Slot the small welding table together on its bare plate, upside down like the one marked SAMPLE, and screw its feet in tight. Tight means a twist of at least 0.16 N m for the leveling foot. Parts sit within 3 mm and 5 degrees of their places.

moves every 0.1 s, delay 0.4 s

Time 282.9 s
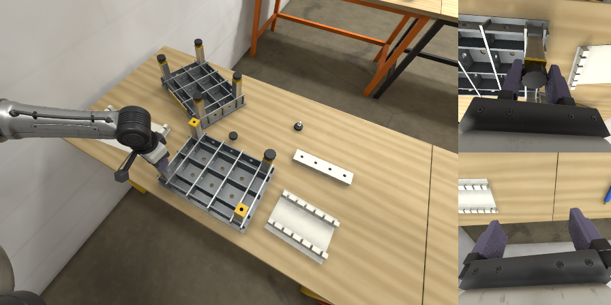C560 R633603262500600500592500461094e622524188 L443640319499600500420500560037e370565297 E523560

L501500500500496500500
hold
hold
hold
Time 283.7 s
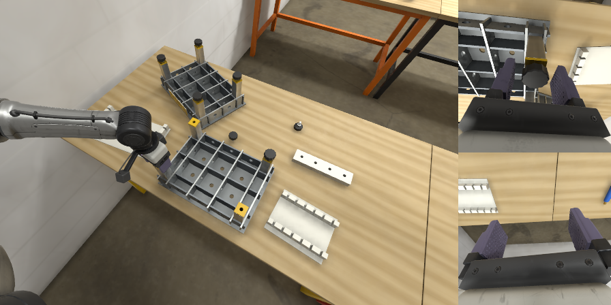C560 R633603262500600500592500461094e622524188 L443640319499600500418499557056e370565297 E523560

L507473506500495500500
L515478512500490500500
L522491517500485500500e521490517
L526501519500483500500
L527506520500483500500
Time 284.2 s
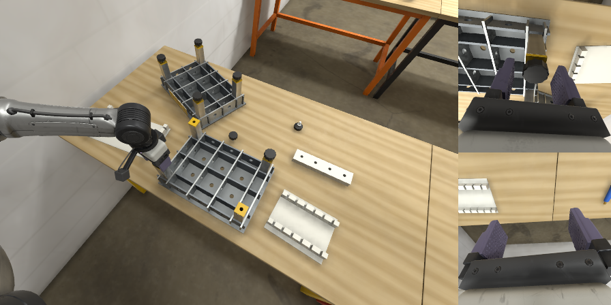C560 R633603262500600500592500461094e622524188 L444636319500600500416500555056e370565297 E523560

L526511520500483500500
L525512520500483500500
L525513519500483499500
L525513519501483500500
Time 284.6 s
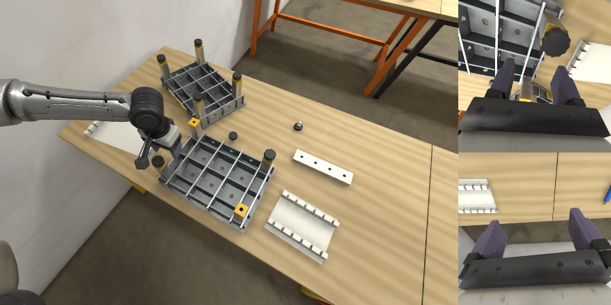C560 R633603262500600500592500461094e622524188 L453632327499600500406499535056e378561303 E523560

L525513519501483500500e530503514
L526513520501483500500
L525514520500483500500
L525514519500483500500
